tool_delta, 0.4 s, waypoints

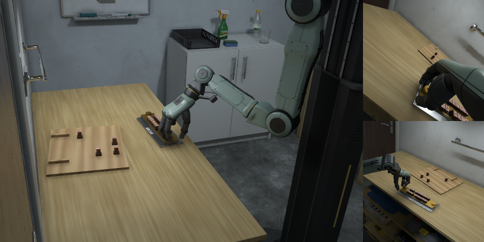R 8 731 1383, -1 100 0, -90 -1 -43, 36, tips 19 30 149, 30 82 150, 10 88 151, -13 48 80. Base. Camera 774, 2 43 90, 100 -4 0

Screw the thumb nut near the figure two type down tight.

R465528500499500501494t500500500i500499500m498489497r500500499 B500500500
